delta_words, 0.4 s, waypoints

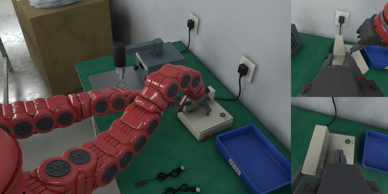R 227 712 743, 46 85 28, 52 0 -85, 1. L 142 699 776, 86 36 35, 45 -25 -86, 44. Camera 796, -1 66 75, 100 1 0

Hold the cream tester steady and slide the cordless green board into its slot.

R right 2 down 4 away 1 tipnear 2 tipleft 2 close 1 L right 0 tipaway 0 close 6
